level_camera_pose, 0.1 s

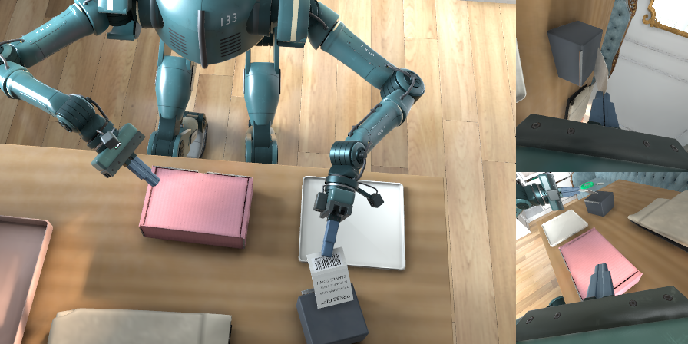R -218 1170 562, 70 57 -44, -53 0 -85, 0. L 149 1172 403, -24 22 -95, 6 -97 -24, 0. Base. Camera 1315, 1 90 45, 100 -1 0
R446793391570557456447500415000 L537793351476522405506403476000 B500500500

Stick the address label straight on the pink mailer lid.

L531789360472522406505403476000
